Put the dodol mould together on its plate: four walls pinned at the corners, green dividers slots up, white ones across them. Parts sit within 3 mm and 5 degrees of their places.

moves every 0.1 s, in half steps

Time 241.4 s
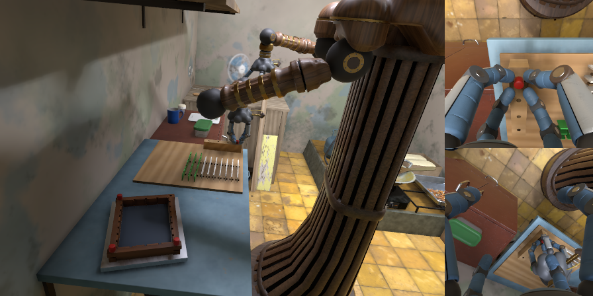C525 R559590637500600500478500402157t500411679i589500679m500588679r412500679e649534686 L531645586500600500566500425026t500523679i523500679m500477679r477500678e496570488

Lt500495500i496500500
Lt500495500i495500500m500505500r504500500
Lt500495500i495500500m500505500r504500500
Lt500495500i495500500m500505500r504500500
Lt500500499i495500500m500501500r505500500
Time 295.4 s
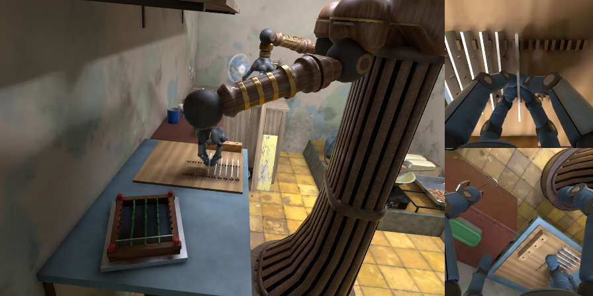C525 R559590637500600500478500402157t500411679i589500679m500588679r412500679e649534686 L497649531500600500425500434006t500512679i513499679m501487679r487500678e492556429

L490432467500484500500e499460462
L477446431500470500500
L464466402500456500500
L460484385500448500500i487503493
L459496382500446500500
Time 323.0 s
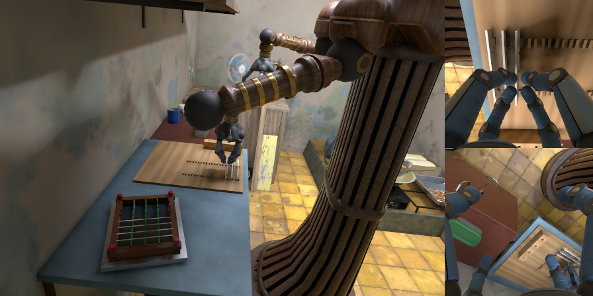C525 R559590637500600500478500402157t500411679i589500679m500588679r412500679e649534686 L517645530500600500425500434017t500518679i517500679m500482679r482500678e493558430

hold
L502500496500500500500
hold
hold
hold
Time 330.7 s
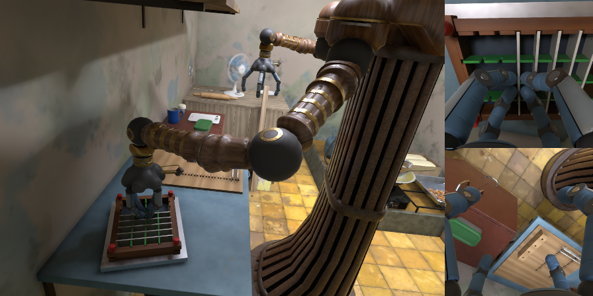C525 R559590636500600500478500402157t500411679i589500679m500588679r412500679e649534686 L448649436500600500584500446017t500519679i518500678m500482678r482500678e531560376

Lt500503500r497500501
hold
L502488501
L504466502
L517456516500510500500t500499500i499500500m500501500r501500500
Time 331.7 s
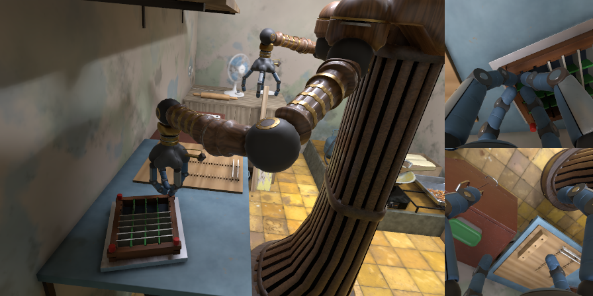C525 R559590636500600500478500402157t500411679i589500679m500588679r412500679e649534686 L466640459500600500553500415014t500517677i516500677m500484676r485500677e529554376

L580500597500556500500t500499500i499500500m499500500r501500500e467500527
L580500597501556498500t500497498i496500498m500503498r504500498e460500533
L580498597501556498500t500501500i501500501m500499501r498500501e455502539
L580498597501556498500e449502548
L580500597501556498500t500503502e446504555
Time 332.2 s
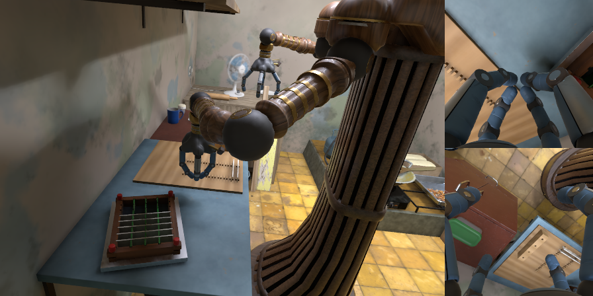C525 R559590636500600500478500402157t500411679i589500679m500588679r412500679e649534686 L488640486500600499502499400016t500518678i517500678m500482678r483500678e518554385

L580500597503556499500i502500501m500499501e444506565
L580498597503554499500e443508573
L581500596500554500500e439508587
L579500595500556500500e439506596
L579500595501556498500e443506604
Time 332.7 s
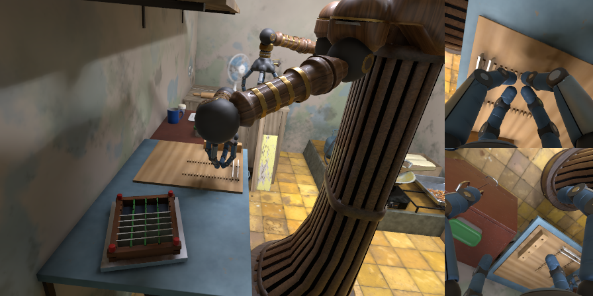C525 R559590637500600500478500402157t500411679i589500679m500588679r412500679e649534686 L510640513499600499451499413017t500518679i518500679m500482679r482500679e501556408

L577506589503552499500
L568516579503546499500
L549526558501534498500
L528532531502520501500
L514526513502510501500
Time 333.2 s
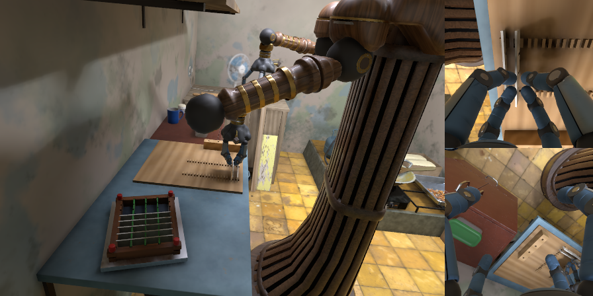C525 R559590637500600500478500402157t500411679i589500679m500588679r412500679e649534686 L523646529500600499425499434017t500518679i518500679m500482679r482500679e493560431

hold
hold
hold
hold
L503514499
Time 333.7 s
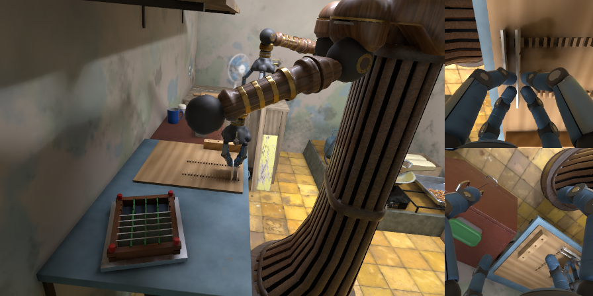C525 R559590637500600500478500402157t500411679i589500679m500588679r412500679e649534686 L523647530500600500425500434017t500518679i518500679m500482679r482500679e493561431

L505530498
L501534498
L496530498t500498500i498500500m500502500r502500500
L497518497t500495500i495500500m500505500r504500500
Lr505500500
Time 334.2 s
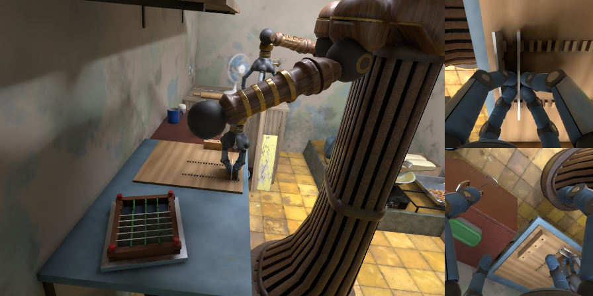C525 R559590637500600500478500402157t500411679i589500679m500588679r412500679e649534686 L523655530500600500425500434012t500515679i516500679m500484679r484500679e495564432

Lt500495500i495500500m500505500r505500500
Lt500501500i500500499m500501500r505500500
Lt500497498i495501497m500505497r504500497
Lt500494496i491501494m500509494r508499494
Lt500491495i487501493m499512493r510499493
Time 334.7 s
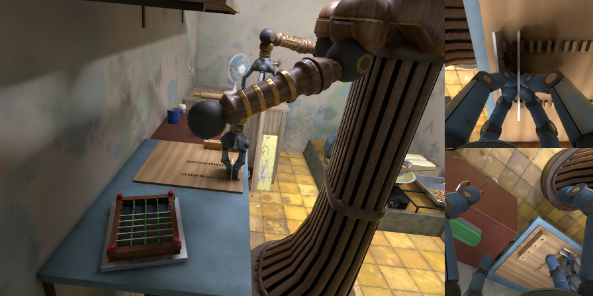C525 R559590637500600500478500402157t500411679i589500679m500588679r412500679e649534686 L523654530500600500425500434008t500514679i514500678m501486678r487501678e495564431

L501496498
L503478499
L500458496500498500500
L489440485500492500500
L475432467500482500500e498462458
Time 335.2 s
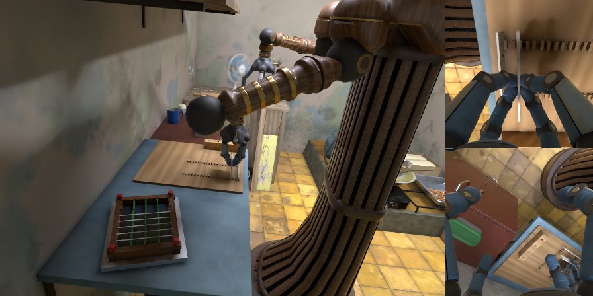C525 R559590637500600500478500402157t500411679i589500679m500588679r412500679e649534686 L522646528500600500426499432007t500513678i513499678m501487678r487501678e494561430

L452448440501464498500e515468424
L430470415501450498500e535478398
L420488403500442500500
L416496401500440500500
L417500404500440500500
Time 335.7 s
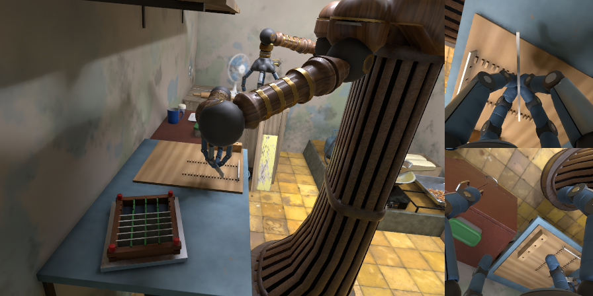C525 R559590636500600500478500402157t500411679i589500679m500588679r412500679e649534686 L501638504500600501470501405007t500513678i513499678m501487678r487501678e504555403

L419500404497442501500
L419500404497442501500i490502494
L417498404499440502500e549494442
L418500402499440502500
L417498404499442502500
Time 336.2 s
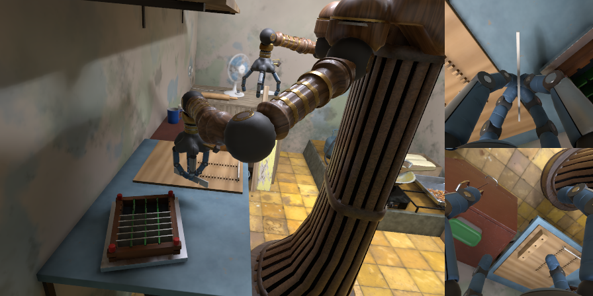C525 R559590637500600500478500402157t500411679i589500679m500588679r412500679e649534686 L478639478500600500526500403007t500513678i513499678m501487678r487501678e519555385

L417500404500442500500
L417500404499442502500e527500477
L419500404499442502500e518496484
L421498405499442502500i490503495m498510495r510498495
L427504412499446502500
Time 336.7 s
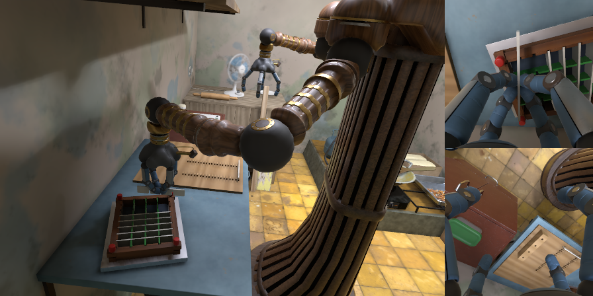C525 R559590636500600500478500402157t500411679i589500679m500588679r412500679e649534686 L455639452501600501573500432007t500513678i513500678m500487678r487501678e527556378

L436510425497454501500
L458520451497470501500
L480526476499484502500
L494516493
L501504498
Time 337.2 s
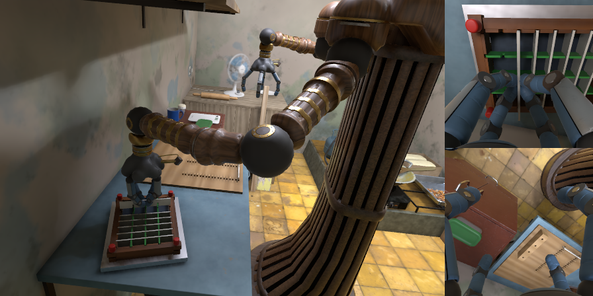C525 R559590636500600500478500402157t500411679i589500679m500588679r412500679e649534686 L446644443501600500586500448007t500513678i513500678m500487678r487501678e528559379

hold
hold
L502502501499502502500
L501508498
L503510499500502500500e494498504
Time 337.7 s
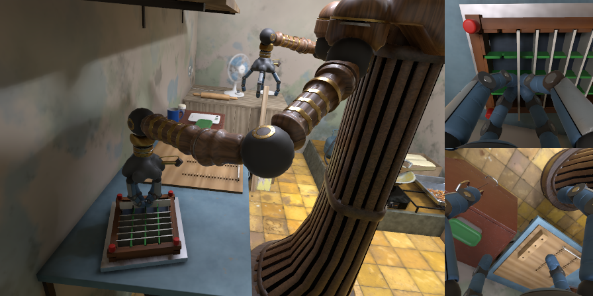C525 R559590636500600500478500402157t500411679i589500679m500588679r412500679e649534686 L446645443500600500585500447007t500513678i513500678m500487678r487501678e528560379

L503508499
L502506501
L502508501
L502510501
L503510499
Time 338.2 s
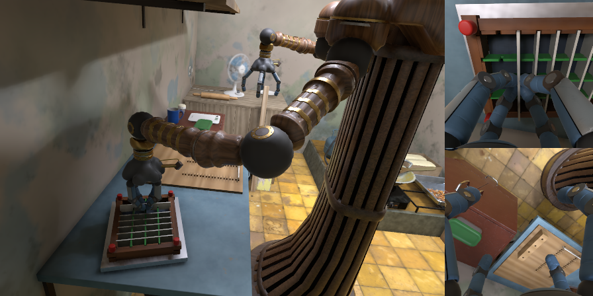C525 R559590636500600500478500402157t500411679i589500679m500588679r412500679e649534686 L446648443500600500585500447007t500513678i513500678m500487678r487501678e528560379

L503508499t501493496i490504494r510497494
L503506499
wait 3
Lt500496498i495502497m499505497r505499497
Lt500499500i499500500m500501500r501500500
Lt500501500i501500500m500499500r499500500
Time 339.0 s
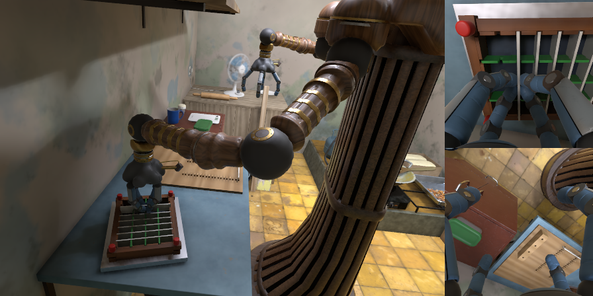C525 R559590636500600500478500402157t500411679i589500679m500588679r412500679e649534686 L447649443500600500585500447008t500514679i514499679m501486679r487501678e528561380

Lt500502500i502500500m500498500r498500500
Lt500502499i502501499m500498499r498500499
Lt500503500i503501500m499497500r497499500
Lt500504500i504501500m499496500r496499500
Lt500503500
